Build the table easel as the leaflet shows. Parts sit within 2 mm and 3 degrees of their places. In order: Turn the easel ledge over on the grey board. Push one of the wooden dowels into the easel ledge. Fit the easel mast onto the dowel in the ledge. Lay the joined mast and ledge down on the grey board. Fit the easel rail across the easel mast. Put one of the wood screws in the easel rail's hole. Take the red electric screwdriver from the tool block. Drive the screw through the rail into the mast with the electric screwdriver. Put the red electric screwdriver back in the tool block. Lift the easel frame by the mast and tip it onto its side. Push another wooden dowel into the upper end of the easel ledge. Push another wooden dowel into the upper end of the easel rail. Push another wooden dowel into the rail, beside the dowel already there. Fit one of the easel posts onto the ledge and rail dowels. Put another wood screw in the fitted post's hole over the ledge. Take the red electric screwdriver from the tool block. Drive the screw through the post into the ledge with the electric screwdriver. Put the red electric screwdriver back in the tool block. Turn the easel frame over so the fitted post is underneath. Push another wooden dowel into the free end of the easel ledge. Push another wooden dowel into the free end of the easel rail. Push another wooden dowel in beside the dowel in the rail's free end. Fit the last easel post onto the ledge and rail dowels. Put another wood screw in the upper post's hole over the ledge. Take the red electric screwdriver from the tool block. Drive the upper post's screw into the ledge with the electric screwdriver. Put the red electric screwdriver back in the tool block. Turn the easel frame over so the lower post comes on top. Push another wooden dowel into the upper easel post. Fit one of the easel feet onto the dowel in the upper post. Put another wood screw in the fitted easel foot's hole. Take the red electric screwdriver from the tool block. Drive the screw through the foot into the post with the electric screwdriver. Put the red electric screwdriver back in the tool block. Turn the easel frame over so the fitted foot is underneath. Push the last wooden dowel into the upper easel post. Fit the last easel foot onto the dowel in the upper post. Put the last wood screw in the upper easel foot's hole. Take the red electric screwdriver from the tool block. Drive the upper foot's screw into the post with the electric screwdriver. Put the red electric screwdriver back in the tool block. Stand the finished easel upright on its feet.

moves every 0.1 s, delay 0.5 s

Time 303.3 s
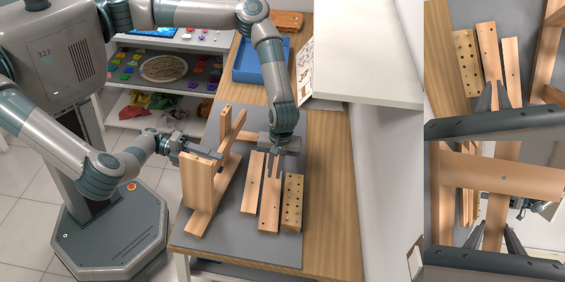C546 R505718433592500460500400500050e425677388 L548737437501600501402500519015e526632511

hold
L499500500
L498502500
L498509500
L498517500499499500500
L499523500
L499524500
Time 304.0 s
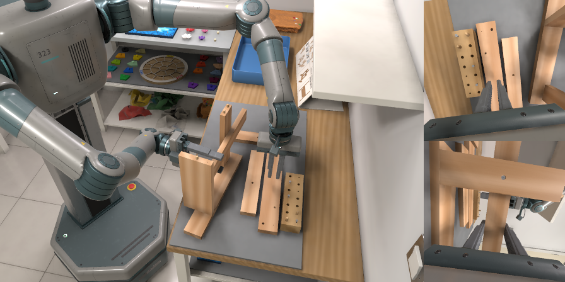C546 R505718433592500460500400500050e425677388 L548737437501600500402501519015e526632511

L499521500500500500500
L498516499
L497509492
L496503485
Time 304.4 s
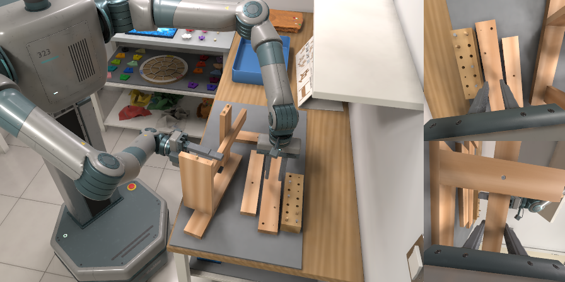C546 R505718433592500460500400500050e425677388 L548741437500600500402500518032e526635510

L494501478e495506474
L493501476500500500500e494505473
L493501474
L492501473
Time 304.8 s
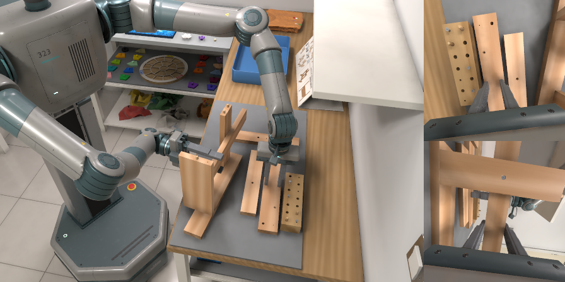C546 R505718433592500460500400500050e425677388 L548748436500600500402500518032e526639508

L492501473
L492501473
L493501474
L492501473
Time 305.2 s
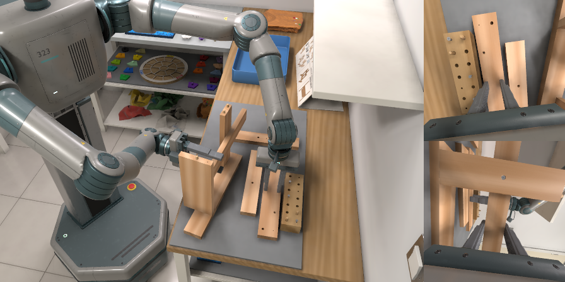C546 R505718433592500460500400500050e425677388 L547748429500600500402500518032e524640500

L492501472
L492501473
L492501473
L493501474
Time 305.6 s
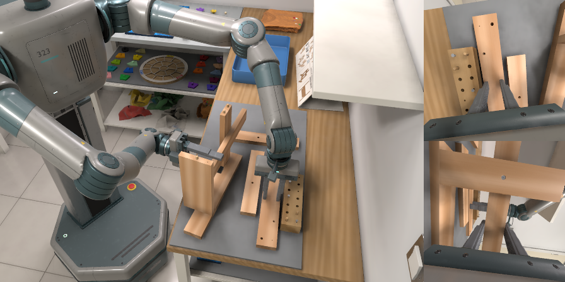C546 R505718433592500460500400500050e425677388 L545748420500600500402500518032e522642492

L492501473
L492501473
L492501473
L492501473
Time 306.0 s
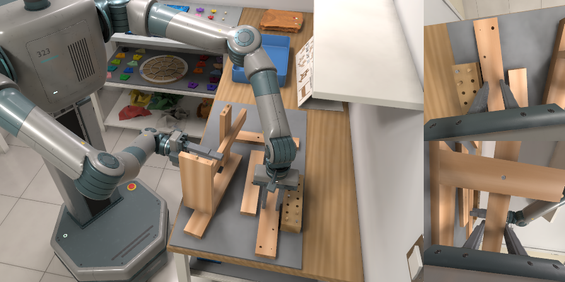C546 R505718433592500460500400500050e425677389 L543748411500600500402500518032e518644483

L493501474
L492501473
L492501473
L492501474
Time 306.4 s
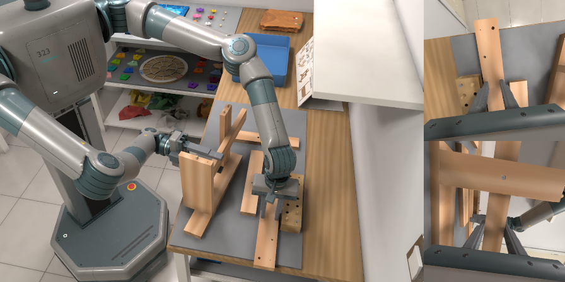C546 R505718433592500460500400500050e425677389 L542748402500600500402500518032e514647474

L493501476
L493501480
L494501487
hold
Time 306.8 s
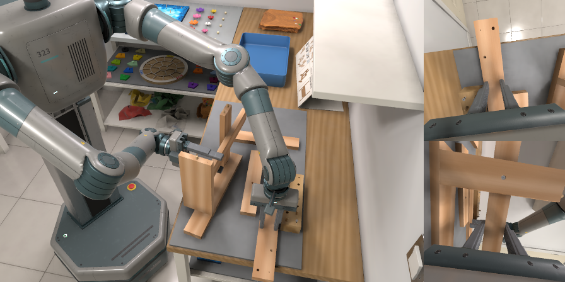C546 R505718433592500460500400500050e425677389 L540748393500600500402500518032e508650465

hold
hold
L498489500
L499478501
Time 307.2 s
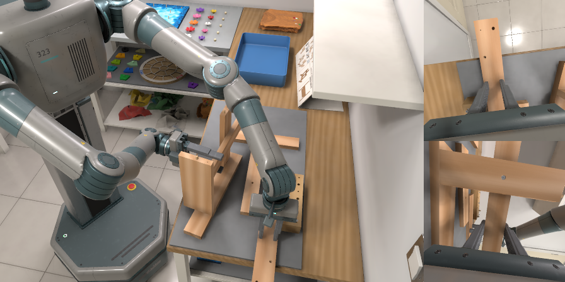C546 R505718433592500460500400500050e425677389 L539748385500600500402500518032e500653456

L501465506
L501461513
L501466517
L500476518
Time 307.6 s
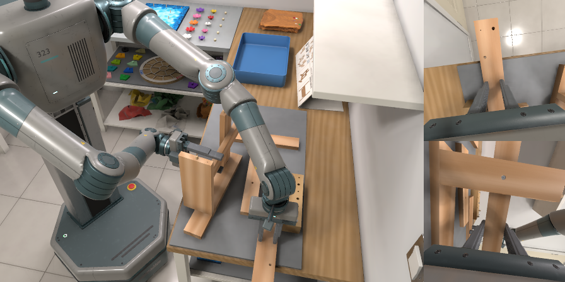C546 R505718433592500460500400500050e425677389 L538748384500600500402500518032e500653455

L499492513
L498505507
L498509502
hold
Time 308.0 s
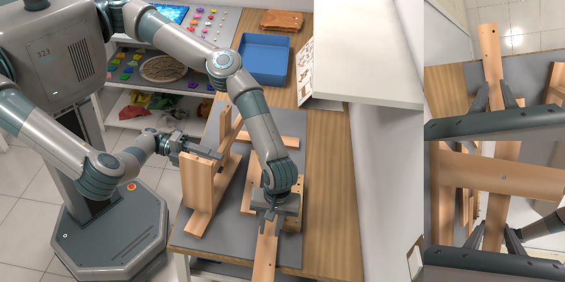C546 R505718433592500460500400500050e425677389 L539737387500600500402500518032e507644462

hold
hold
hold
hold
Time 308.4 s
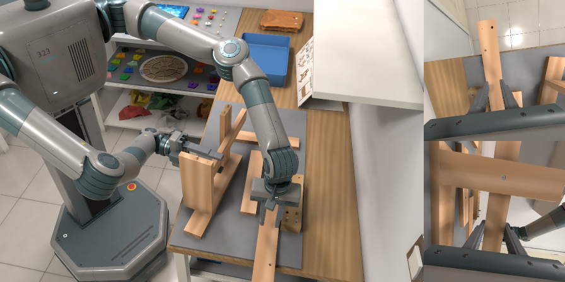C546 R505718433592500460500400500050e425677389 L539737390500600500402500518032e509642466

hold
hold
hold
L498498501
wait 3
L498500502500500500540
L499503502500500500540
L499505503500500500536
L499506503
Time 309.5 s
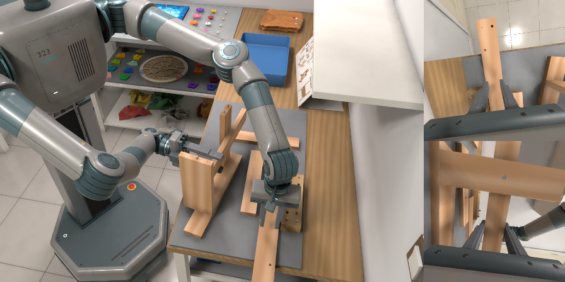C546 R505718433592500460500400500050e425677389 L539737390500600500402500518032e509643466

L499510504500501500500
L500515505
L500522506500502499500
L500526504
L499526503
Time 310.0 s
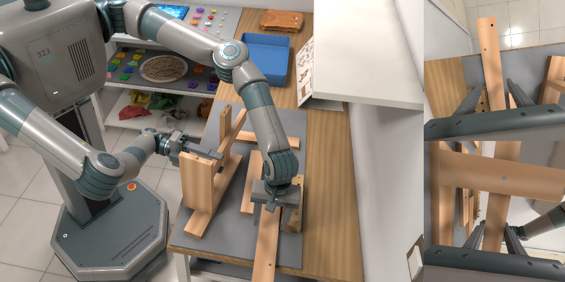C546 R505718433592500460500400500050e425677389 L540739390500600500402500518077e509644466

L498521502
L498513501
hold
hold
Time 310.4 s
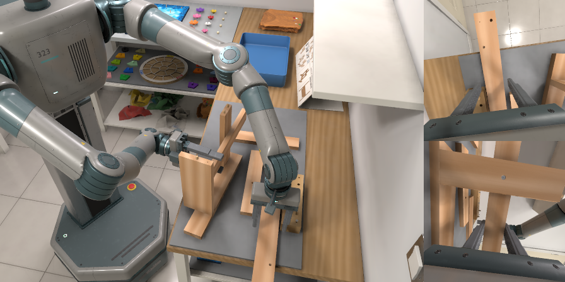C546 R505718433592500460500400500050e425677389 L540745392500600500402500520077e509648466

hold
L498498501500500500460
L498498501500500500460
L498498501500500500460
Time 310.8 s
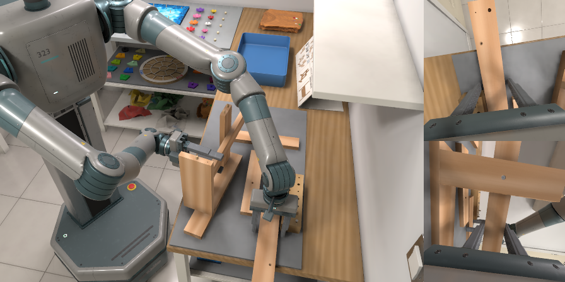C546 R505718433592500460500400500050e425677389 L540752392500600500402500520077e507653465

L498498501500500500490
L498496501500500500490
L498486501500500500490
L498472501e504482502
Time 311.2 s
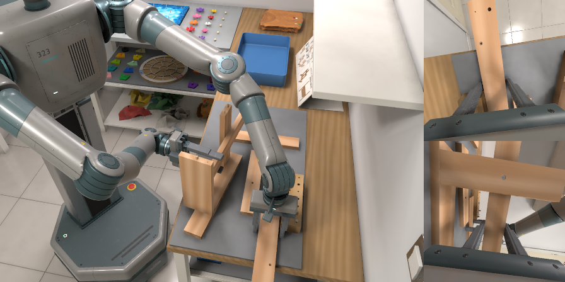C546 R505718433592500460500400500050e425677389 L540752392500600500402500520059e507653465

L495455504499500500500e513468512
L492442508498500501500e518459520
L486437514498500502500e520454528
L482437519498501502500
L478440523498501502500
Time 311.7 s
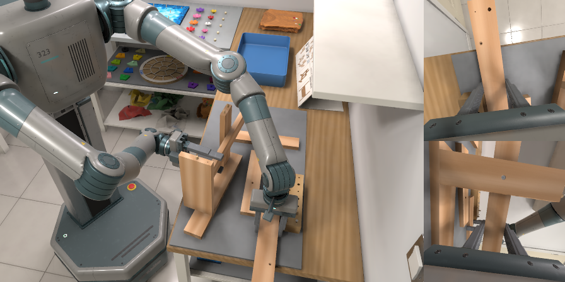C546 R505718433592500460500400500050e425677389 L540749392500600500402500520059e508650466

L476442525499502502500
L474442526499502502500
L473443527499502502500
L471444528499502501500
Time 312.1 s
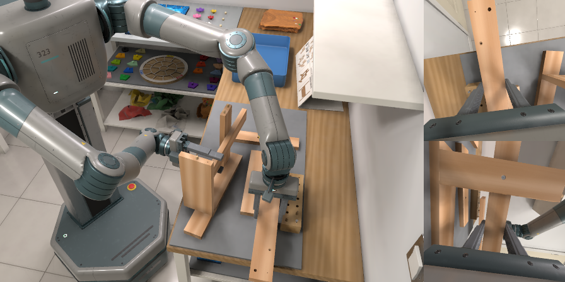C546 R505718433592500460500400500050e425677389 L537730396499600498402500520059e516634476

L470446529500503501500
L468448531500503501500e502468530
L467451532501504501500e500469530
L464455534501504500500e499471531
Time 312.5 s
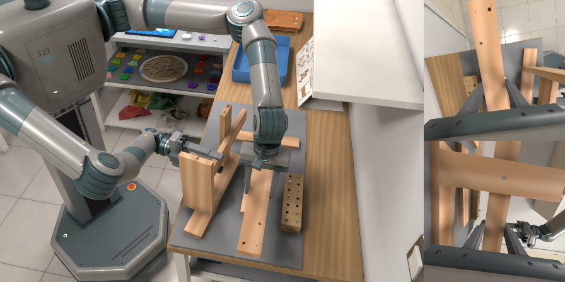C546 R505718433592500460500400500050e425677389 L529711405498600496403499523059e520620489

L461459537501505500500e498473530
L458465539501506499500
L455471541501507499500
L455478540502507499500
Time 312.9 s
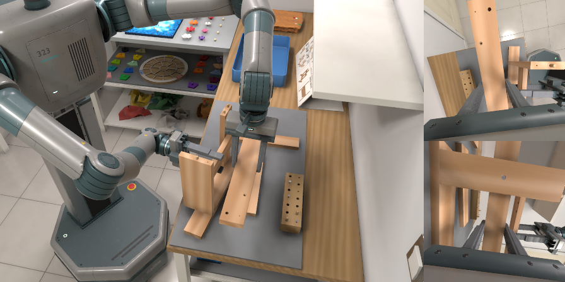C546 R505718433592500460500400500050e425677389 L518693415497600495403498526059e521608501

L458481538502506499500
L465482532502505499500
L473483525502504499500e496487511
L483487515
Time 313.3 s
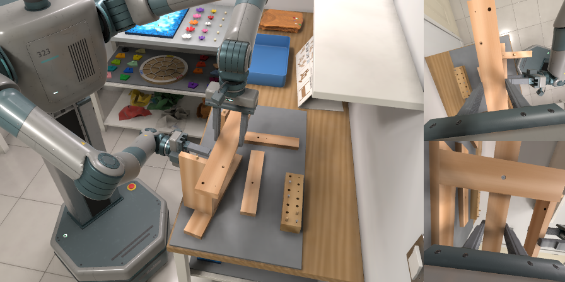C546 R505718433592500460500400500050e425677388 L505681428498600496405500532059e520599512

hold
hold
hold
hold
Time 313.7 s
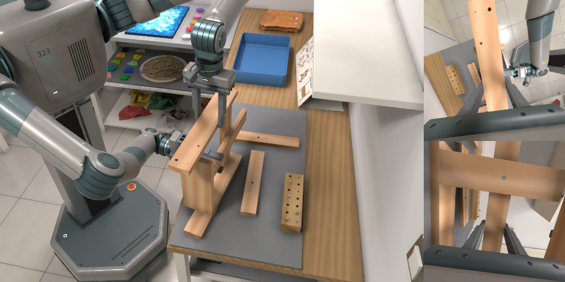C546 R505718433592500460500400500050e425677388 L493676439500600498408501538059e519594519

hold
hold
hold
hold
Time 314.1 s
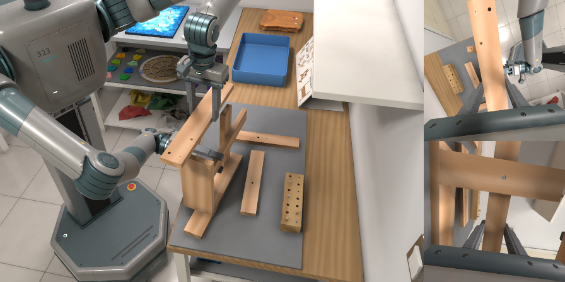C546 R505718433592500460500400500050e425677389 L491674441500600499408500539059e519592520

L498498499
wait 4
L507503495
L517509491
L524515487
L525517488499500499500
L517517491
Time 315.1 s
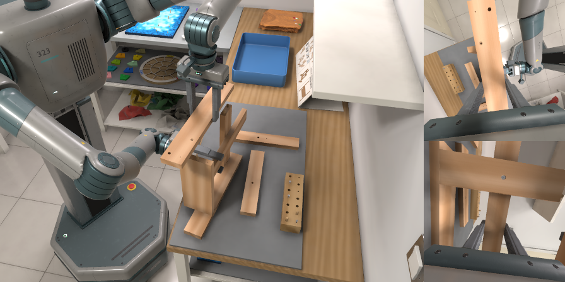C546 R505718433592500460500400500050e425677388 L491674441500600499408500539059e519592520

L509515495
L502513498
L499511499
L498510500
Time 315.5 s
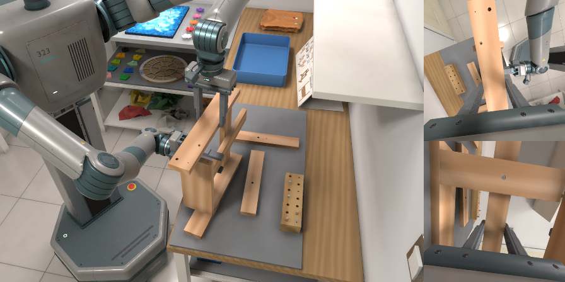C546 R505718433592500460500400500050e425677388 L498679437499600499408500539059e520596518

L498508500
L498507499e501505499
Le500502499
hold
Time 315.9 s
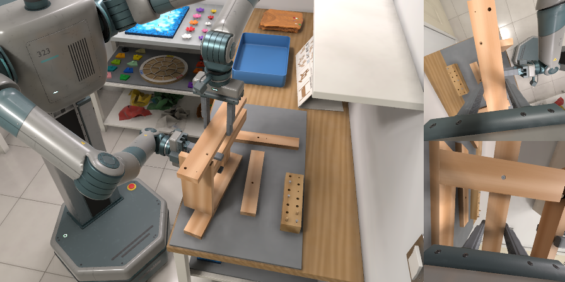C546 R505718433592500460500400500050e425677388 L501685436500600499408501539059e521600517

hold
hold
L498502499
L498499499
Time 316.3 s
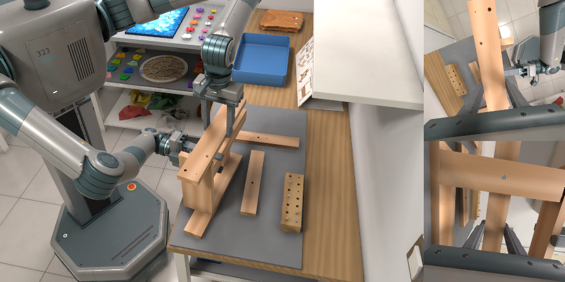C546 R505718433592500460500400500050e425677388 L501685436500600500408500539059e521600516

hold
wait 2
L498499500499500500516
L498498500
hold
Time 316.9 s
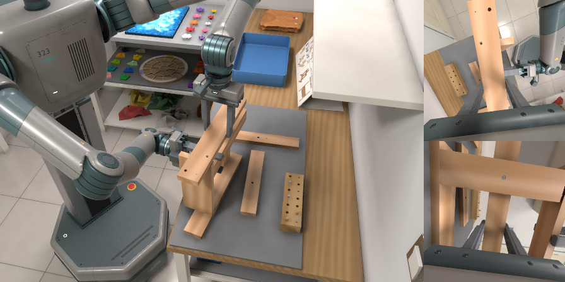C546 R505718433592500460500400500050e425677388 L501686436500600500408500539059e521600516

L498496501
L499487504
L500479511
L505480526
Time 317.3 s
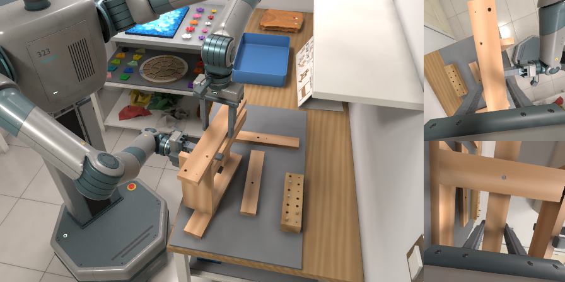C546 R505718433592500460500400500050e425677388 L501685436500600500408500539075e521600516

L509487542
L511494550
L510498550e500509551
L508499542e498507542
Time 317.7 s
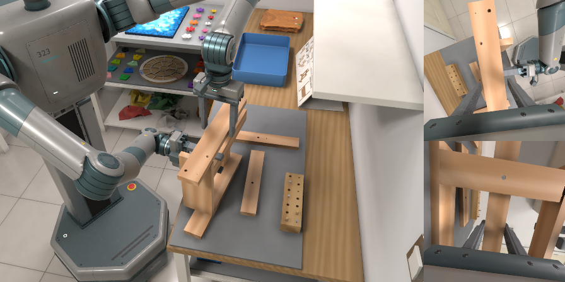C546 R505718433592500460500400500050e425677388 L501682437500600499408500539075e521598519

L506499532
L503499520
hold
hold
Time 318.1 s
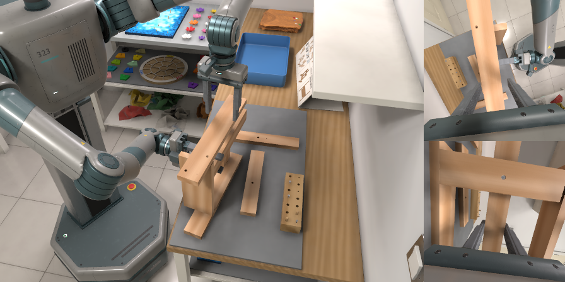C546 R505718433592500460500400500050e425677388 L505679452500600498408501539075e521600536

hold
L498498500500500500460
L498498500500500500460
L498498500500500500460
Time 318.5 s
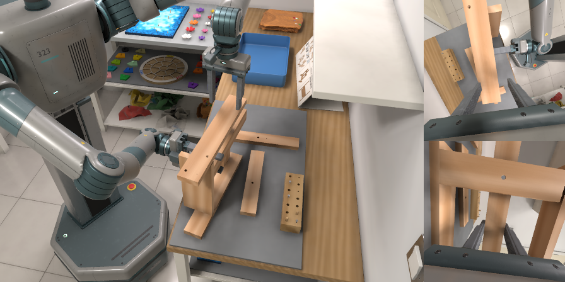C546 R505718433592500460500400500050e425677388 L507679461500600499408501539075e520602545

L498499500500500499465
hold
hold
hold
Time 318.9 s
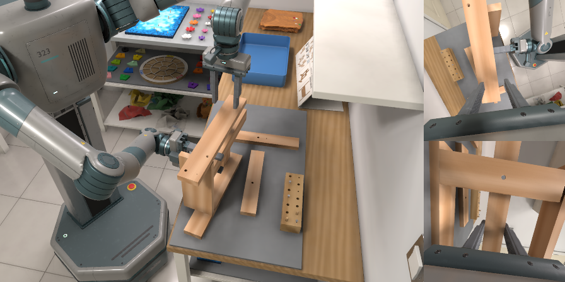C546 R505718433592500460500400500050e425677388 L507679461500600499408500539035e520602545

L498502500
L499505500
L499508500
L498509500
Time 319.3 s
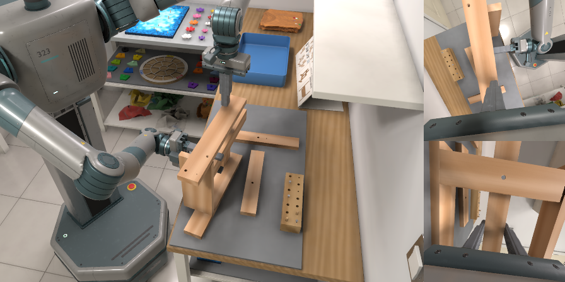C546 R505718433592500460500400500050e425677388 L507679461501600499408501539000e520601545

L498508501
L498508500
L498511500
L499514500
L499516500
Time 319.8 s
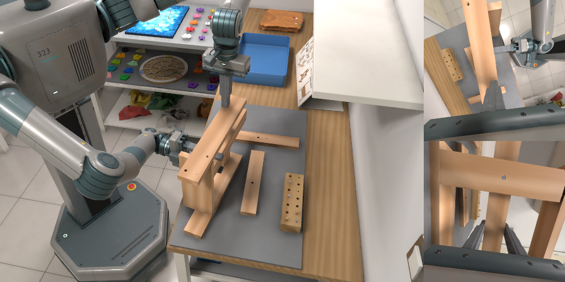C546 R505718433592500460500400500050e425677388 L507681461500600499408501539000e521603544

L499519500
L499521500
L499523500
L499523500
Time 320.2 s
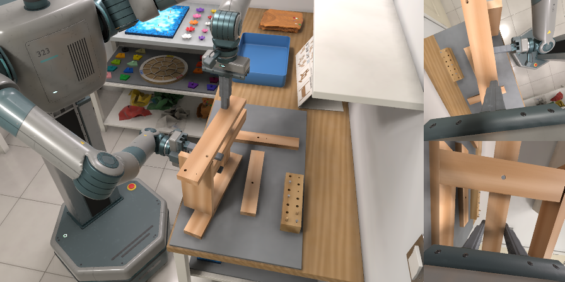C546 R504718433592500460500400500050e425677388 L507682461501600499408501539000e521603544

hold
hold
L498501500e499498500
L500483498500500500500e497490501
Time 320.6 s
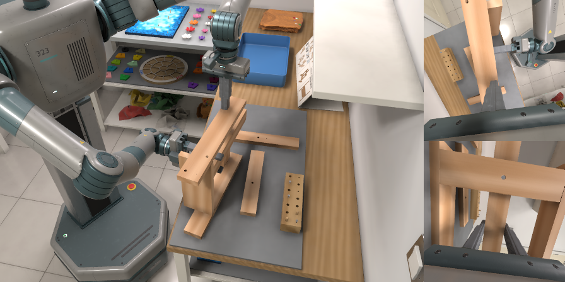C546 R504718433592500460500400500050e425677388 L507683461501600499408501539000e521604544

L514478488500500497500e497486491
L529480477500499495500e500488480
L539497469501498495500e503496468
L543514464501498496500e506505462
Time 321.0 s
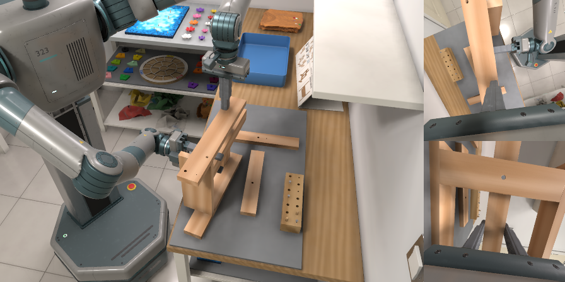C546 R504718433592500460500400500050e425677388 L507683461501600499408501539000e521604544

L543527463501497496500e507512460
L541533463500497497500e507516459
L537537465500496498500
L535540466499496498500
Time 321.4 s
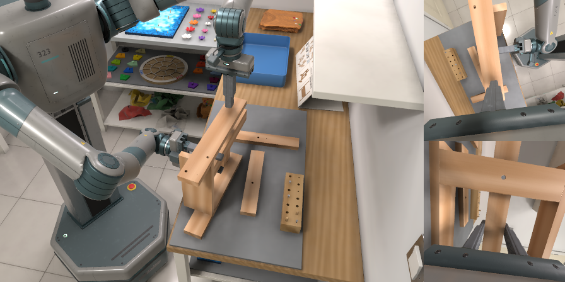C546 R505718433592500460500400500050e425677388 L513678456504600499408503539000e521600538

L534542467499496499500
L533544468499496499500
L533545469499495500500
L533546470499495501500
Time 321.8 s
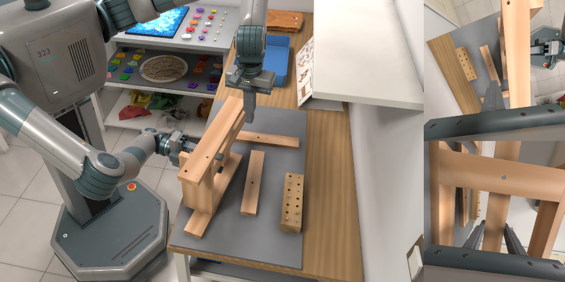C546 R505718433592500460500400500050e425677388 L528687444506600501407505536000e523604525

L533546472498495502500
L532547474498494502500
L529548478498494502500
L524547482498495503500
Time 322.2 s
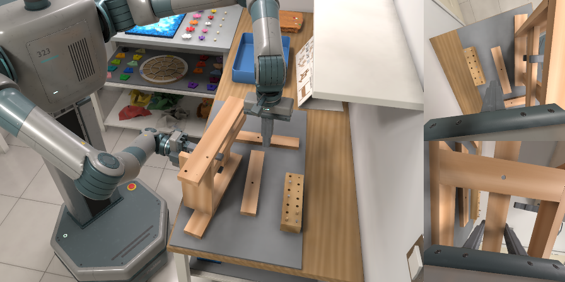C546 R505718433592500460500400500050e425677388 L541702433506600502405505531000e525614511

L515542489499496502500
L507535495e493525480
L501522498e495515490
L499509500499500499500e498508495
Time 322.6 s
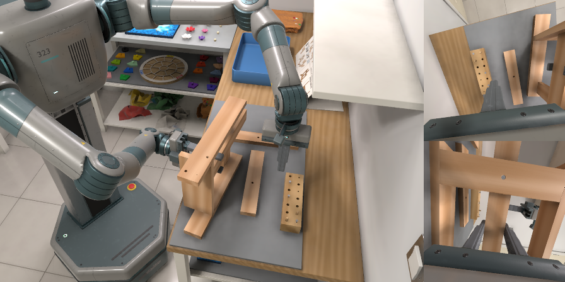C546 R505718433592500460500400500050e425677388 L553718423503600501403502525000e524627498

L499501500e499506496
hold
hold
hold
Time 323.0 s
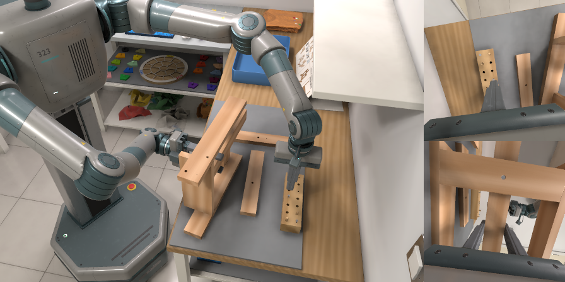C546 R505718433592500460500400500050e425677389 L558733419500600501402500520000e522637491

hold
L498501500500500500517
L498503500
L498505500
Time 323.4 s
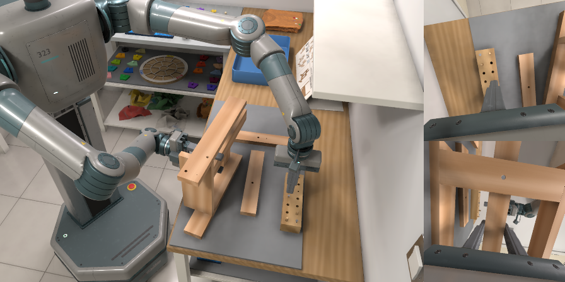C546 R505718433592500460500400500050e425677388 L558734419500600500402500520000e522637491

L499506501
L499508501
L499511501
L498513500
L498514500
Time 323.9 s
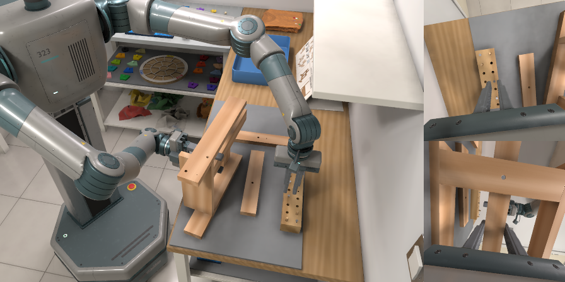C546 R505718433592500460500400500050e425677389 L558735419500600500402500520017e522638491

L498509500
hold
hold
L498499501
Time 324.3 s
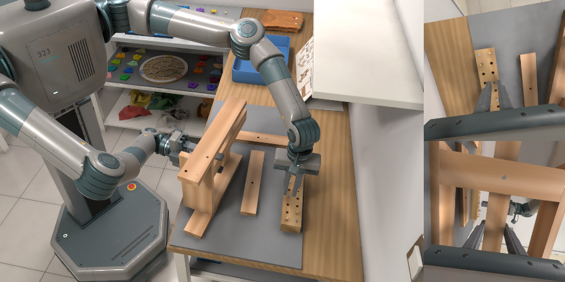C546 R505718433592500460500400500050e425677389 L559739419500600500402500520017e521641490

hold
hold
hold
hold
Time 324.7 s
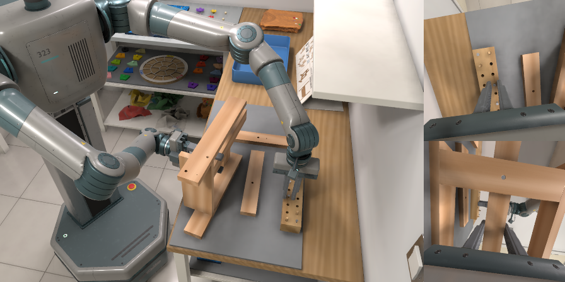C546 R505718433592500460500400500050e425677389 L558742419500600500402500520017e521642490

L498498500500500500483
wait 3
L499486501
L498463500
L493443499500501499500
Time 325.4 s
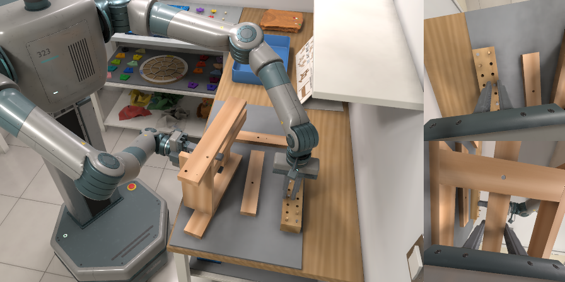C546 R505718433592500460500400500050e425677389 L558742419500600500402500520006e521643490

L482435497500502499500
L470440495500503499500
L461446493500504498500e500461506
L455451492500504498500
